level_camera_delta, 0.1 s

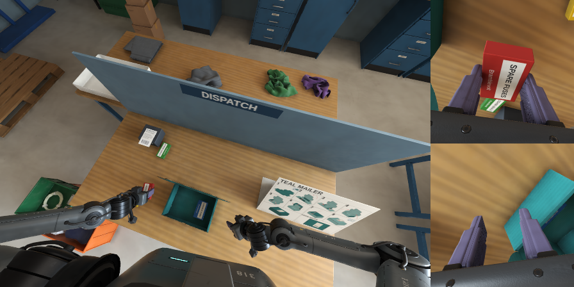R 90 796 -102, -32 94 11, -86 -24 -45, 44. L -362 796 40, 3 94 34, -100 0 10, 49. Base. Head 10 69. Camera 1720, 0 93 36, 100 0 0

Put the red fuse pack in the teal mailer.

R500500500 L553499466500522499490 B500500500
